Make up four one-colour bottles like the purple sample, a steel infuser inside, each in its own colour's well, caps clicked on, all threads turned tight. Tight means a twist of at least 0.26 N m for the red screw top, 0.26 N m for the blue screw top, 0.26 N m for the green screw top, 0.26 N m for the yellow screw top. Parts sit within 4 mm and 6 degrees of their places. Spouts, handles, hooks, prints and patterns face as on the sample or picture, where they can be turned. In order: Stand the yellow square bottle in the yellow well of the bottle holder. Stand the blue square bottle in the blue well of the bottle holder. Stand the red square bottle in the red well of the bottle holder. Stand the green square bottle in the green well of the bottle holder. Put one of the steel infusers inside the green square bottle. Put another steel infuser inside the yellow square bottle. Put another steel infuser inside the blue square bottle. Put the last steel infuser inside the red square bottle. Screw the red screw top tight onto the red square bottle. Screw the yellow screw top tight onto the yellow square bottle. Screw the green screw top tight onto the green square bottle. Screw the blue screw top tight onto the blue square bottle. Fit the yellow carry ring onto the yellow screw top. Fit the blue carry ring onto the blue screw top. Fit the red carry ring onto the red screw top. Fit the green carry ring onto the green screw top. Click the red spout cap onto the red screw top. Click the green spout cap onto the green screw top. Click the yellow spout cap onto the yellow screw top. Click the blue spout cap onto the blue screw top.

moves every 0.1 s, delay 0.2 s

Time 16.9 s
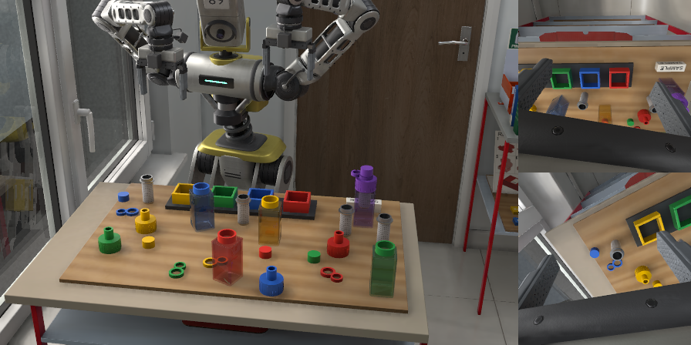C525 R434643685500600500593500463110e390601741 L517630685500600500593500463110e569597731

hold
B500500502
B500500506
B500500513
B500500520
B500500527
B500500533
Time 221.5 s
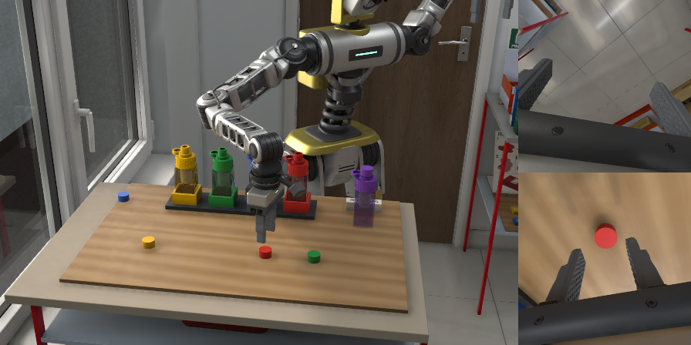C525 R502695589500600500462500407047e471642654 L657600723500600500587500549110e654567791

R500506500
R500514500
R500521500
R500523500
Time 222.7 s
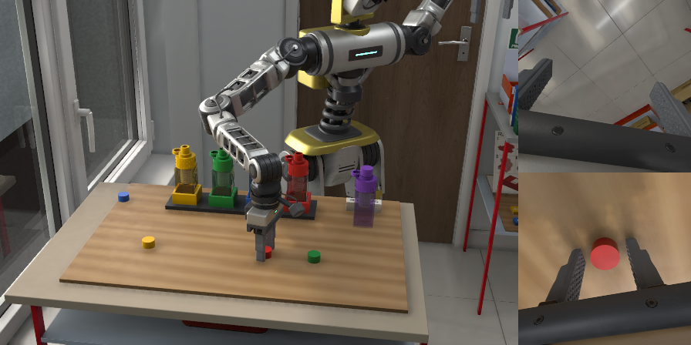C525 R502707589500600500463500407047e472646654 L657600723500600500587500549110e654567791

hold
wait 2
R500488500
R500474500
R501461503
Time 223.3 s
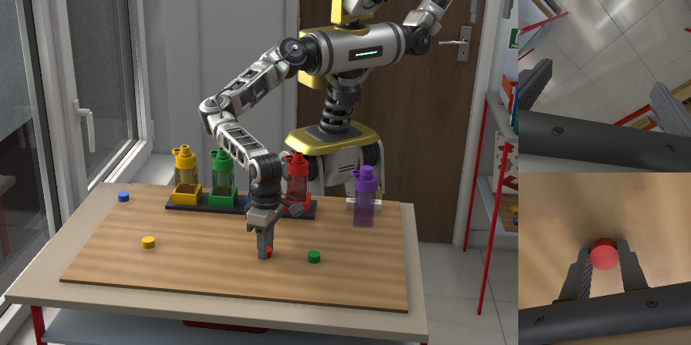C525 R502707589500600500463500407028e472646654 L657600723500600500587500549110e654567791

R503455507
R506455515
R509458523
R512465532
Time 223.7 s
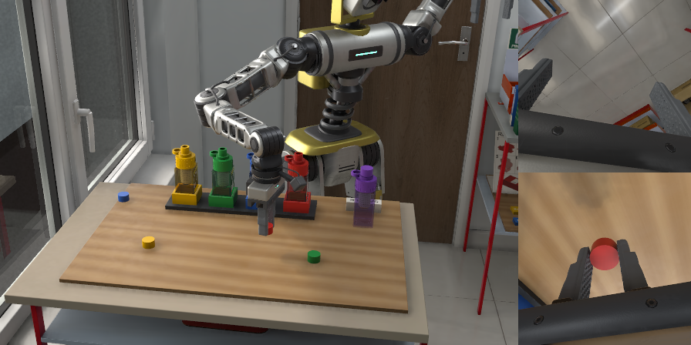C525 R503690591500600499462499407028e470640655 L657600723500600500587500549110e654567791

R515472537
R517478541501501500500
R518480543
R517481544
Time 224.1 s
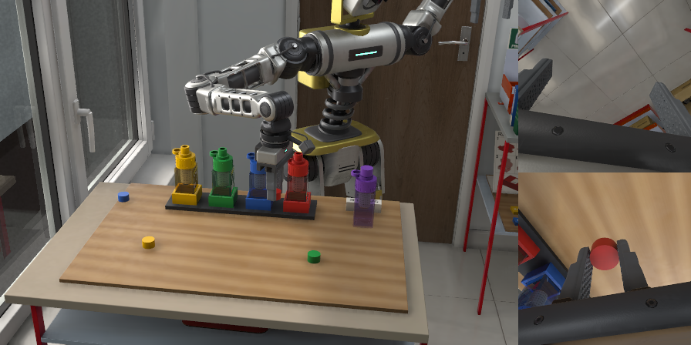C525 R509675605500600499462499407028e463634659 L657600723500600500587500549110e654567791

R517481544
R518481543
R518481543501501499500
R518482543
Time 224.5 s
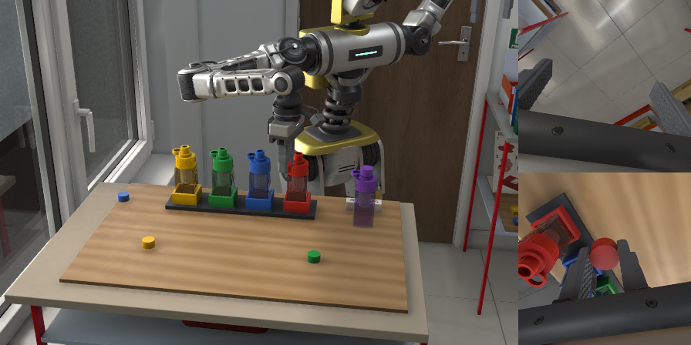C525 R515668622500600499462499408028e458628664 L657600723500600500587500549110e654567791

R517487541
R512499528
R507511514
R503512506
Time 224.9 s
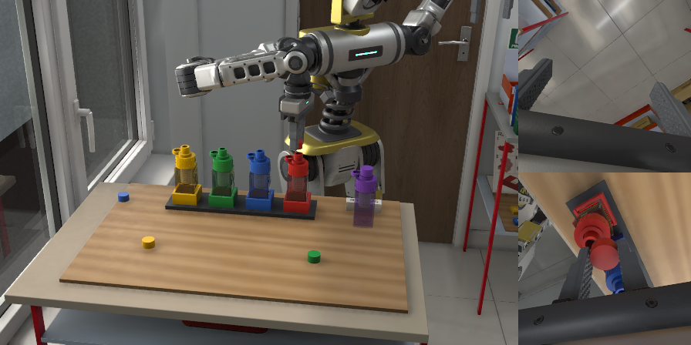C525 R522660642500600499461499408028e457625666 L657600723500600500587500549110e654567791

hold
hold
R500501500
hold
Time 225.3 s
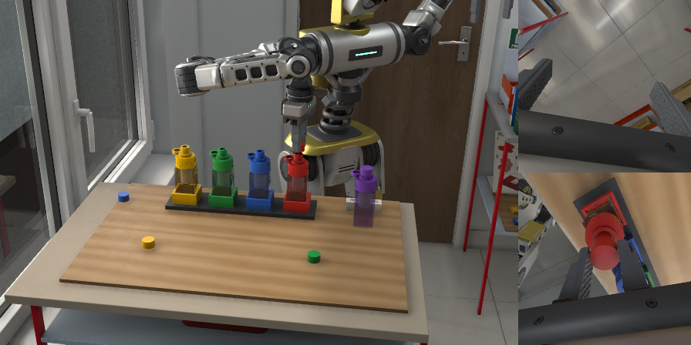C525 R523664644500600500461500408028e456625666 L657600723500600500587500549110e654567791

R500500500
hold
R501502500
R501505500
R501507500
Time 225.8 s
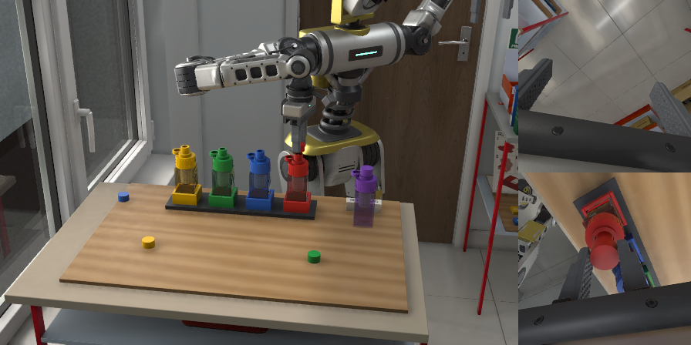C525 R523664644500600500461500408028e456625666 L657600723500600500587500549110e654567791

R500506500
R500504500
hold
hold
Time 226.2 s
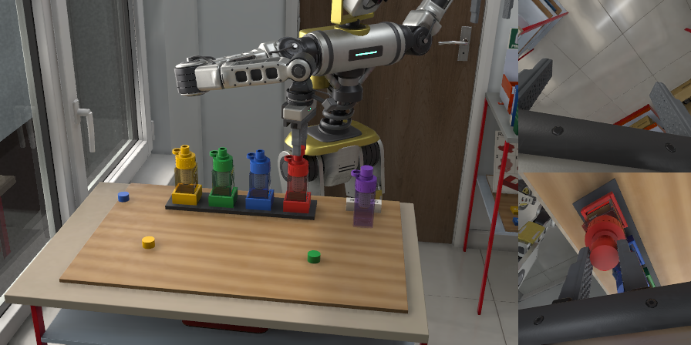C525 R523666644500600500461500408028e456625667 L657600723500600500587500549110e654567791

R499500500
R499497500
R500497500
hold
hold
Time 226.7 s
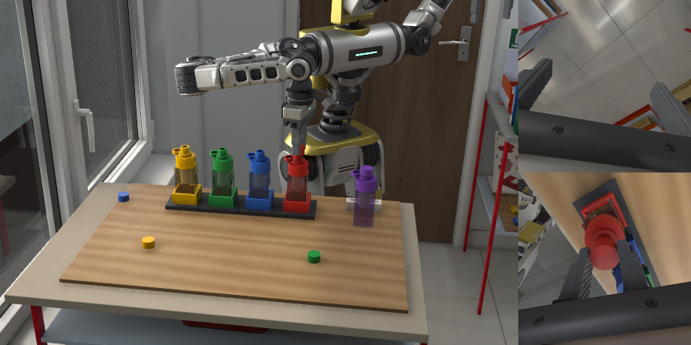C525 R523666644500600500461500408028e456625667 L657600723500600500587500549110e654567791

hold
R500503500
R499505500
R499504500
hold
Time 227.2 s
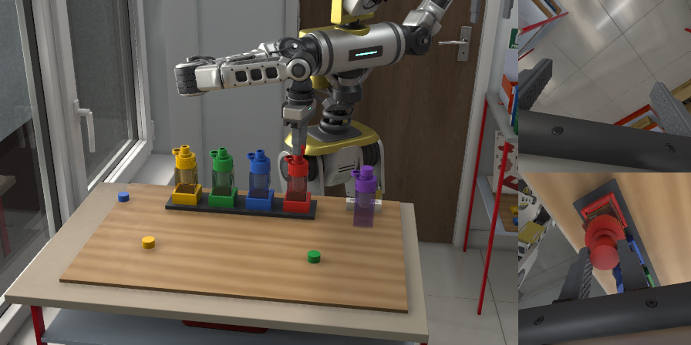C525 R523666644500600500461500408028e456625667 L657600723500600500587500549110e654567791

hold
R499500500
R499497500
R500497500
hold
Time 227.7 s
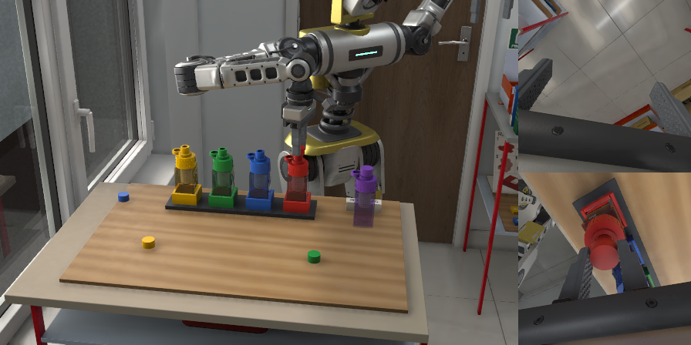C525 R523666644500600500461500408028e456625667 L657600723500600500587500549110e654567791

hold
hold
R500503500
R500505500
hold
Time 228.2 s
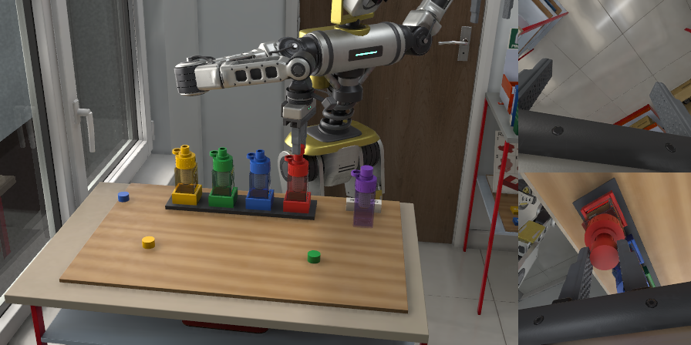C525 R523665644500600500461500408028e456625667 L657600723500600500587500549110e654567791

hold
hold
R500504500
R500508500
R500510500
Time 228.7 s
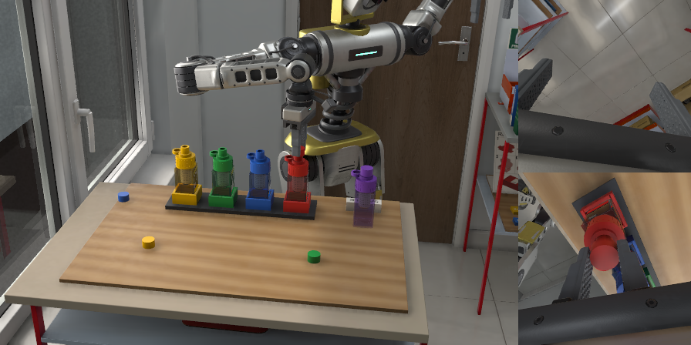C525 R523667644500600500461500408028e456625667 L657600723500600500587500549110e654567791

R500509500
R500507500
R500508500
hold
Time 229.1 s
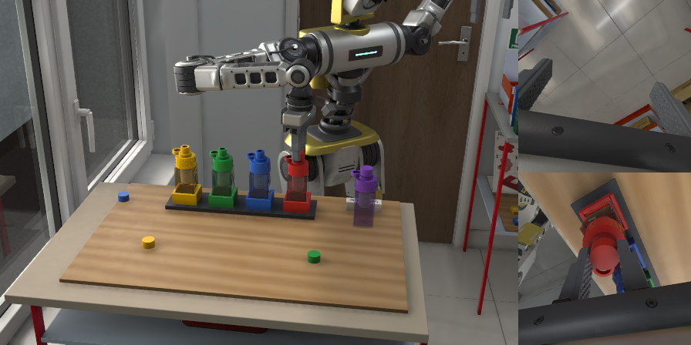C525 R523670644500600500461500408028e455624668 L657600723500600500587500549110e654567791

hold
R500504500
R500501500500500500511
R500500500
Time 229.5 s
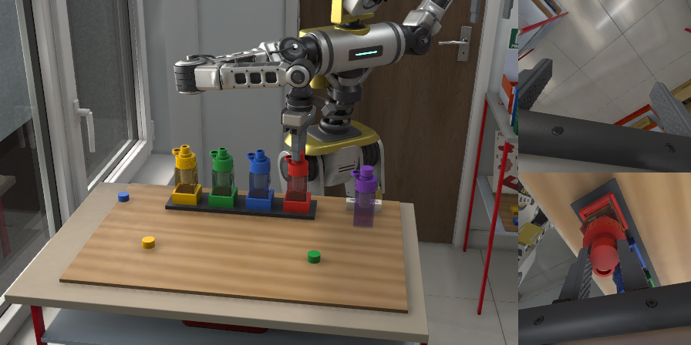C525 R523670644500600500461500408028e455624668 L657600723500600500587500549110e654567791

hold
hold
R500498500
R500488499
R500477497
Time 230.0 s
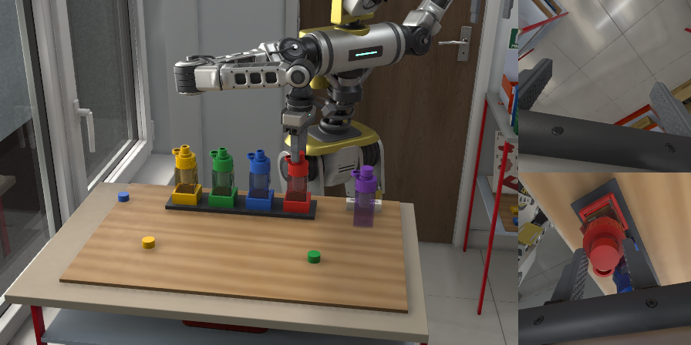C525 R523670644500600500461500408039e455624668 L657600723500600500587500549110e654567791

R502474486
R503478472500500500506e516514479
R504495461
R504511455
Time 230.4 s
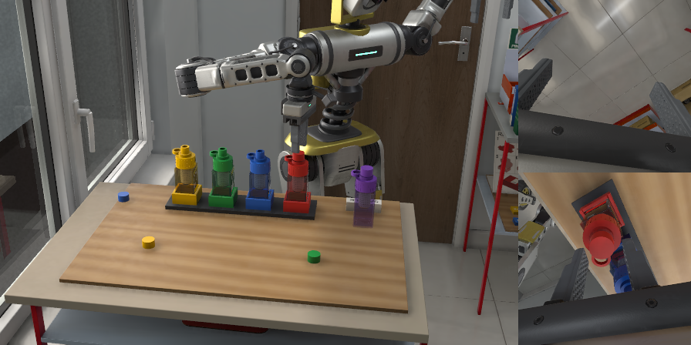C525 R523662642501600500461500408039e457627665 L657600723500600500587500549110e654567791

R504519454500499501500
R504520453e519512483
R505520453e519507484
R505520453e521507484
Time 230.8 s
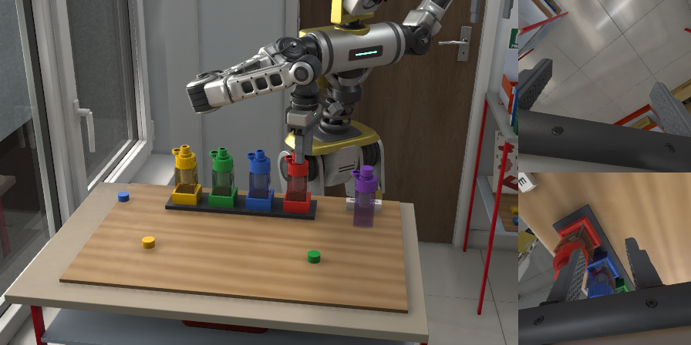C525 R525664624500600500461500408045e466634656 L657600723500600500587500549110e654567791

R505520453
R504521453499499500500
R504525456
R503529461
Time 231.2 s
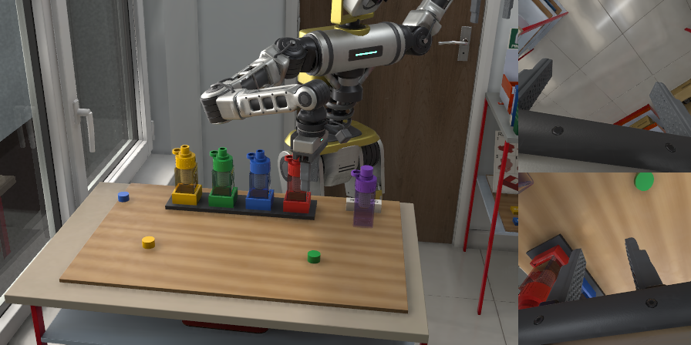C525 R528672604500600501462501408045e476637649 L657600723500600500587500549110e654567791

R502534470
R502538479
R501535488
R500527495
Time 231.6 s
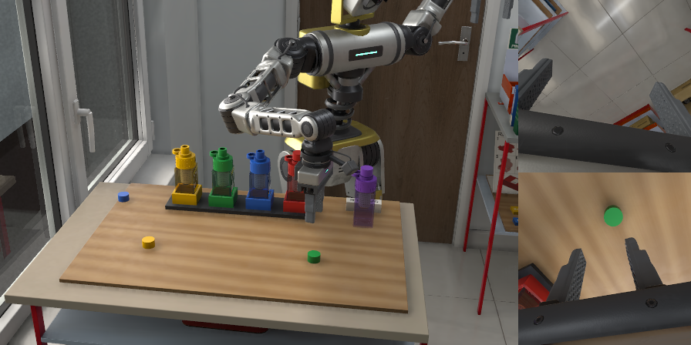C525 R530684587500600501462501407045e487641644 L657600723500600500587500549110e654567791

R499514498
hold
R500501500
hold
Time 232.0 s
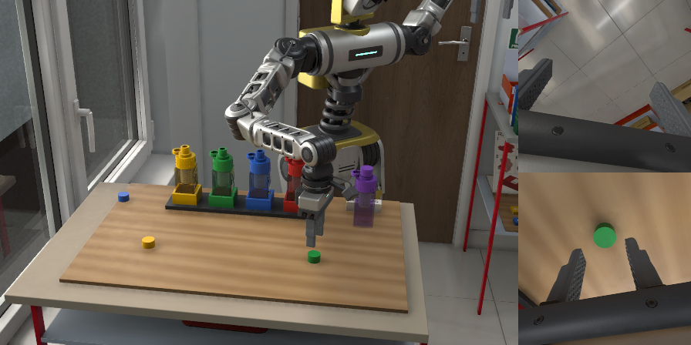C525 R530695584500600500462500407045e490644644 L657600723500600500587500549110e654567791

R500501500
R500506500
R500514500
R500521500
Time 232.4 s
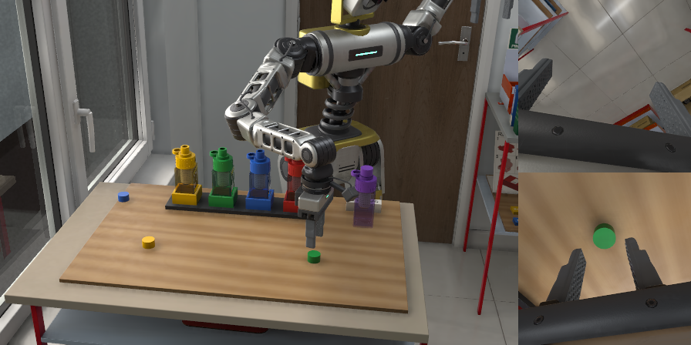C525 R530695584500600500462500407045e489645644 L657600723500600500587500549110e654567791

R500523500
R500520500
R500514500
R500508501
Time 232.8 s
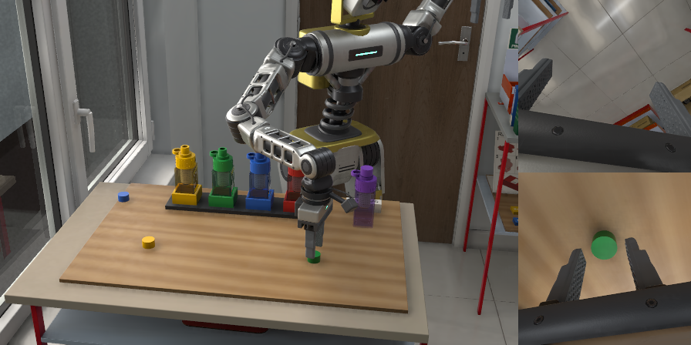C525 R530703584500600500462500407045e490647644 L657600723500600500587500549110e654567791

hold
hold
R500499499500500500473
hold
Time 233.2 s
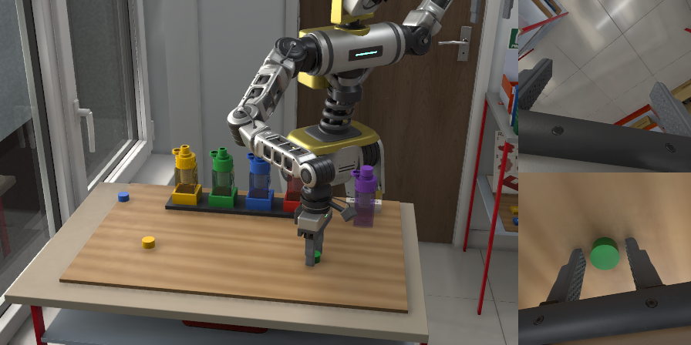C525 R530707584500600500462500407045e491649645 L657600723500600500587500549110e654567791

R500500500
hold
hold
hold
R500486501
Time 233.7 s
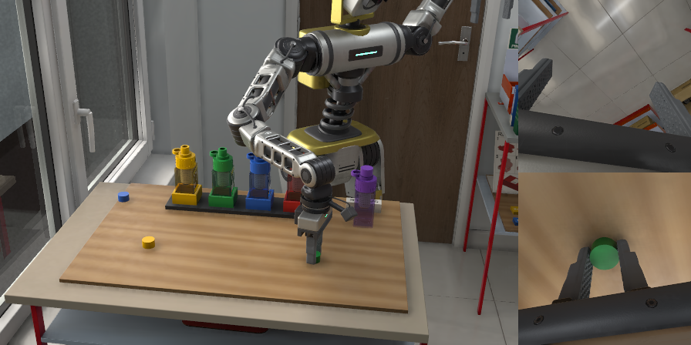C525 R530707584500600500463500407028e491649645 L657600723500600500587500549110e654567791

R498472503
R491463511
R482462522
R475467531
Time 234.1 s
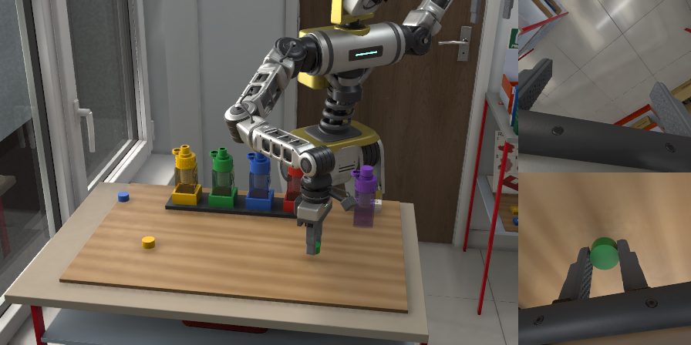C525 R529699585500600500463500407028e489647644 L657600723500600500587500549110e654567791

R470474537
R468478540
R468479541
R469480540501501500500
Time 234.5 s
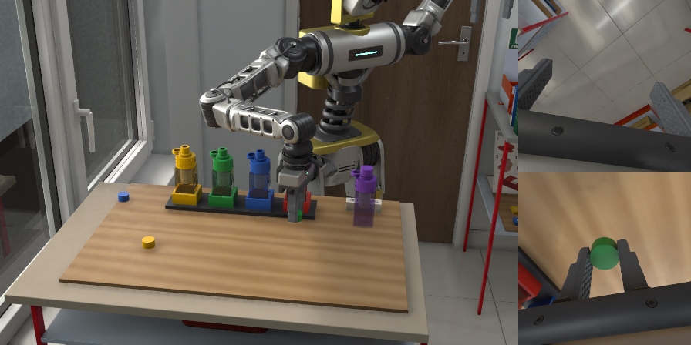C525 R520687596500600499463499407028e473640652 L657600723500600500587500549110e654567791

R469480540
R468479540
R468479540
R469479540
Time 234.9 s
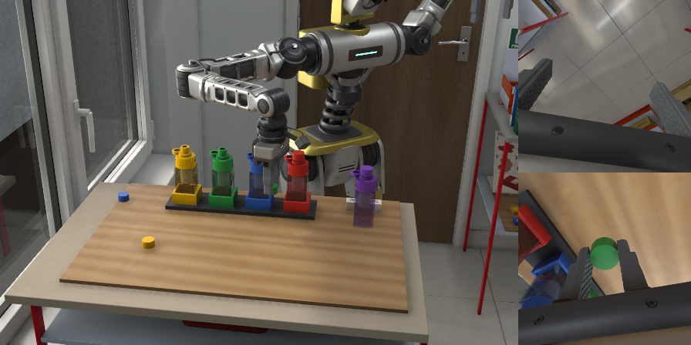C525 R504677616500600499462499408028e456626666 L657600723500600500587500549110e654567791

R469479540e487462552
R468478540
R468479540501501500500
R469480539
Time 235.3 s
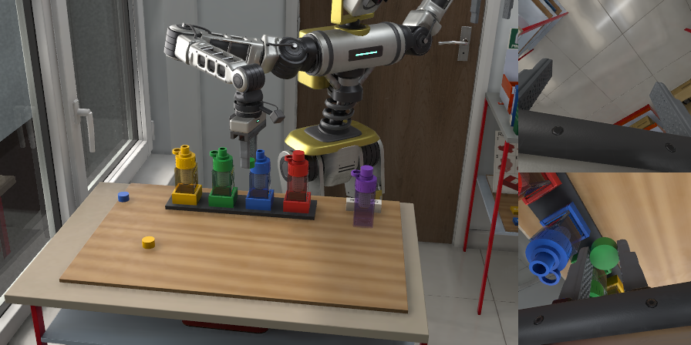C525 R492669630500600499462499408028e448608687 L657600723500600500587500549110e654567791

R471484537
R479497527
R488510514
R494511505
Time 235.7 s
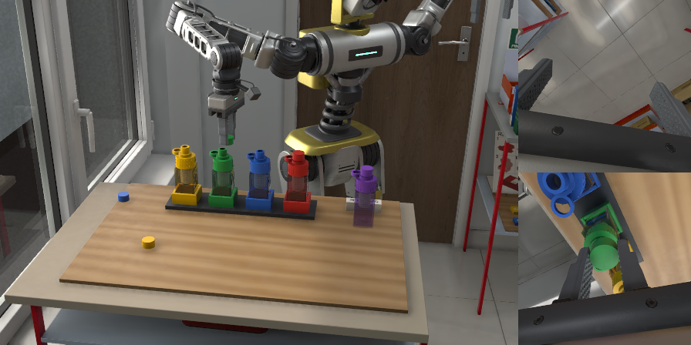C525 R478661647500600500461500408028e447598712 L657600723500600500587500549110e654567791

R497506501
hold
hold
hold
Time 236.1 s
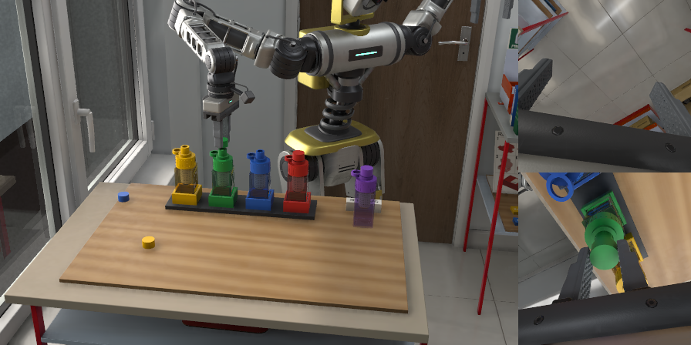C525 R475664651500600500461500408028e447597717 L657600723500600500587500549110e654567791

R500502500
R500505500
R501507500
R500506500
R500504500
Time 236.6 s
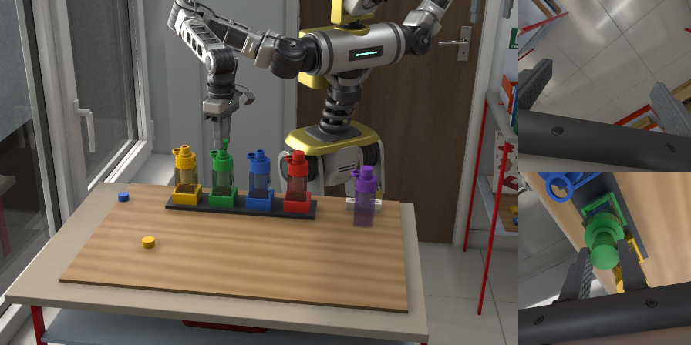C525 R475665651500600500461500408028e447597716 L657600723500600500587500549110e654567791

hold
hold
hold
R500503500
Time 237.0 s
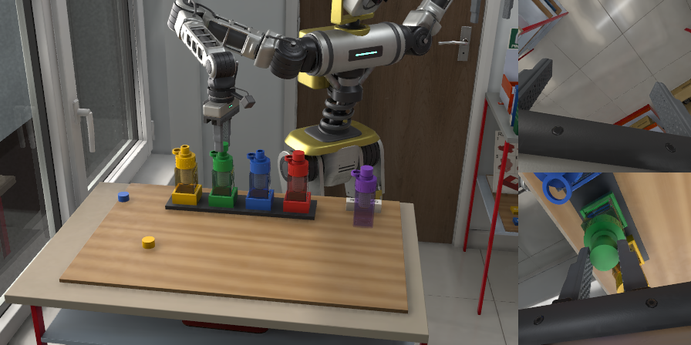C525 R475667651500600500461500408028e447597716 L657600723500600500587500549110e654567791

R500507500
R500510500
R500509500
R500507500
R500507500
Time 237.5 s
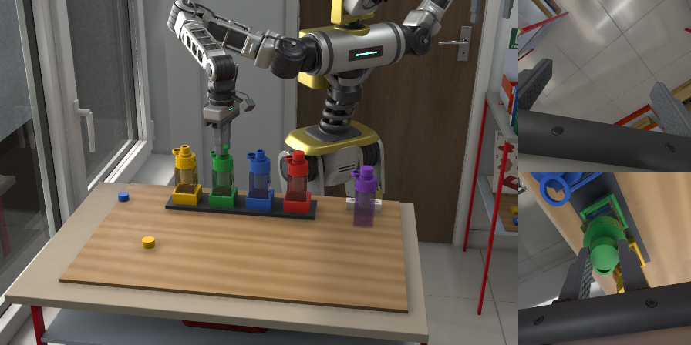C525 R475669651500600500461500408028e447598715 L657600723500600500587500549110e654567791

R500507500500500499500
hold
hold
R500504500
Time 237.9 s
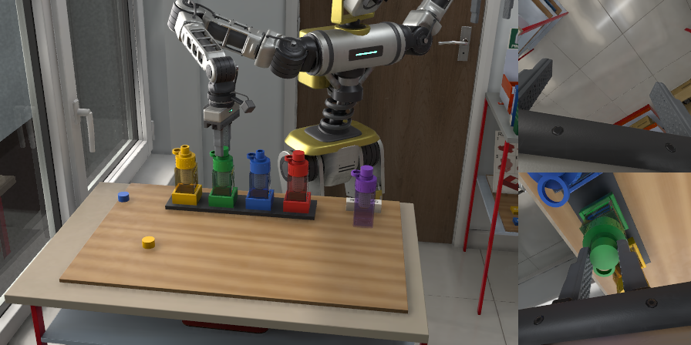C525 R475670651500600500461500408028e447597715 L657600723500600500587500549110e654567791

R500501500500500500511
R500500500
hold
hold
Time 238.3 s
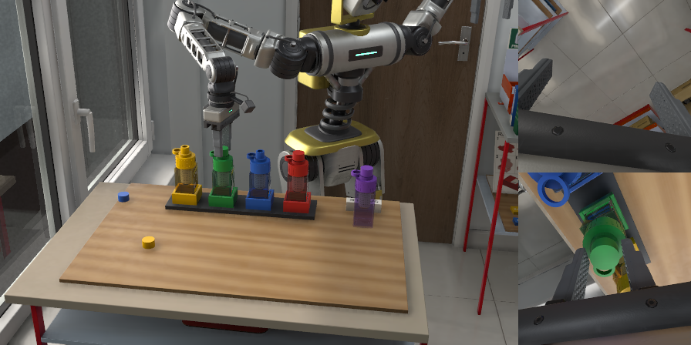C525 R475670651500600500461500408037e447598715 L657600723500600500587500549110e654567791

R500498500
R500487500e500502503
R498476498
R490475488
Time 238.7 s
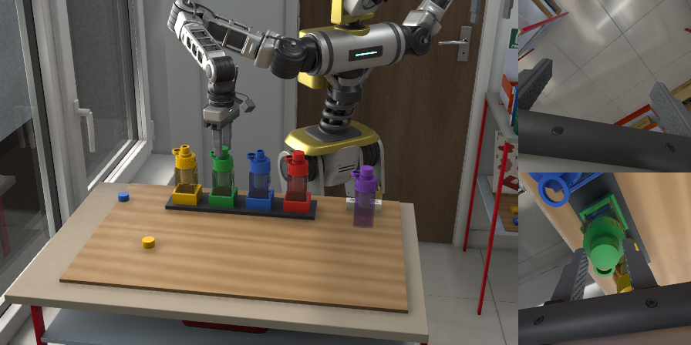C525 R475669651500600500461500408039e447597716 L657600723500600500587500549110e654567791

R480482477500499500506
R474498468
R471513464
R469521464
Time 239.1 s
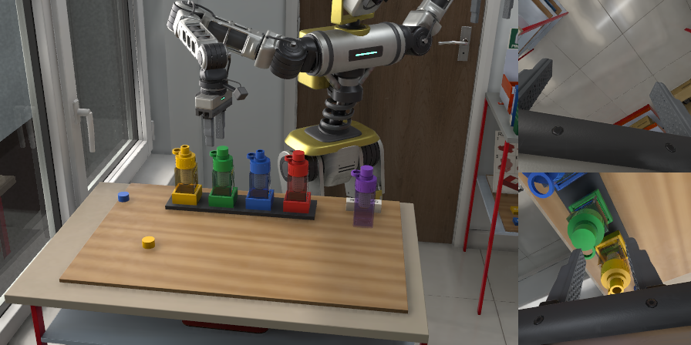C525 R469660644500600499461500408045e447598714 L657600723500600500587500549110e654567791

R469522464
R469522463
R469522463
R469523464500499501500
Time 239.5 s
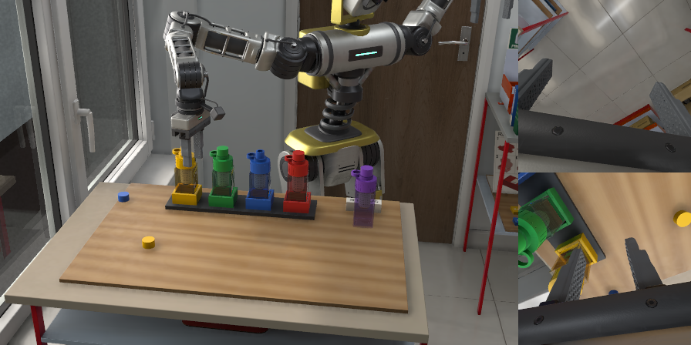C525 R456668628501600500462500408045e446602701 L657600723500600500587500549110e654567791

R469522464
R469522463
R470523464
R474529469
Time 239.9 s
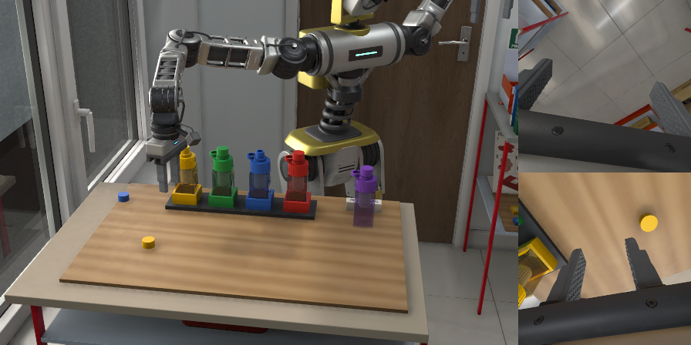C525 R443677612500600501462501407045e448611685 L657600723500600500587500549110e654567791

R479533475
R487531485
R494525493
R498515498
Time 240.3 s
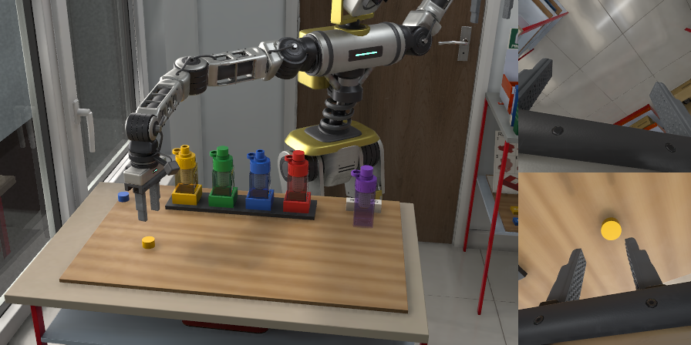C525 R434690600501600501462501407045e454624669 L657600723500600500587500549110e654567791

hold
hold
hold
R500507499
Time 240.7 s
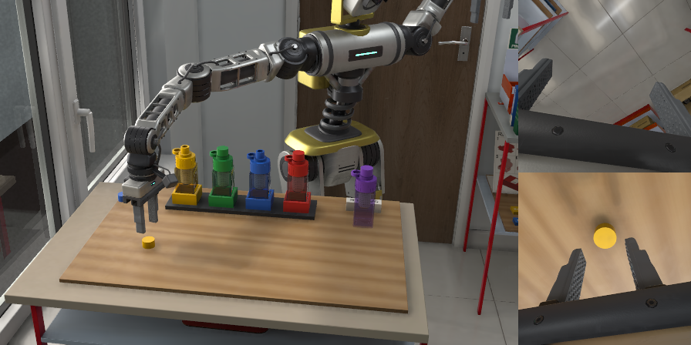C525 R433695599500600500462500407045e456628666 L657600723500600500587500549110e654567791

R500515499
R500521500
R499523501
R500520500
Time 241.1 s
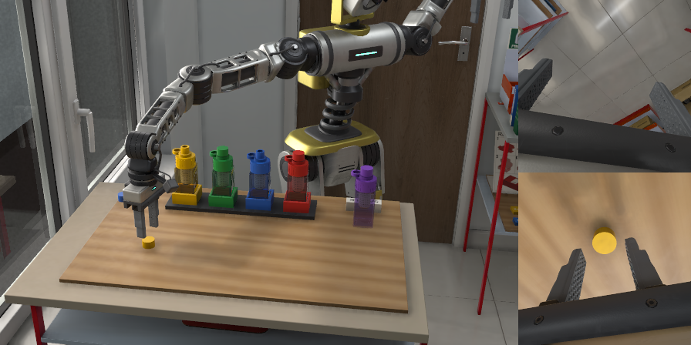C525 R433699599500600500462500407045e457629666 L657600723500600500587500549110e654567791

R500514500
R500507500
R500502500
R500500500
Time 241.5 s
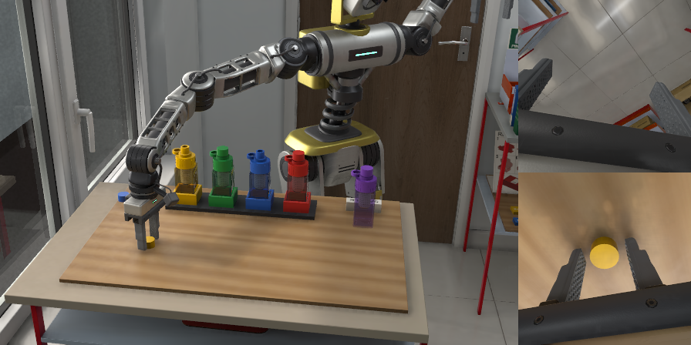C525 R433707599500600500462500407045e459633664 L657600723500600500587500549110e654567791

R500500500500500500473
hold
hold
hold
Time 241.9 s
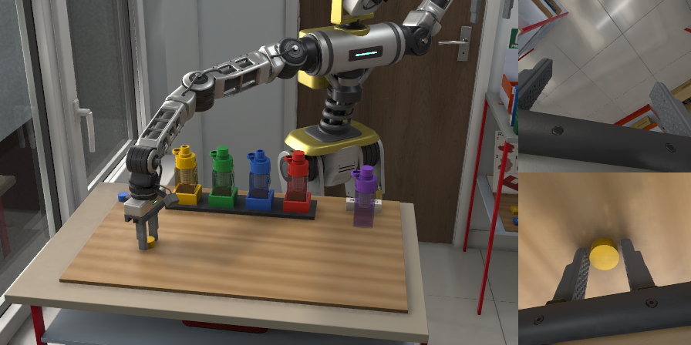C525 R433707599500600500462500407029e459633664 L657600723500600500587500549110e654567791

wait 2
R500486500
R501470501
R502456505
R504450510
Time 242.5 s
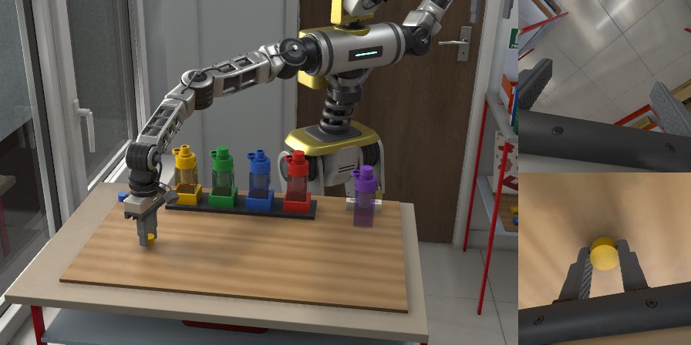C525 R433703599500600500462500407028e458632664 L657600723500600500587500549110e654567791

R507451520
R510457531e482467539
R513466541
R516473546
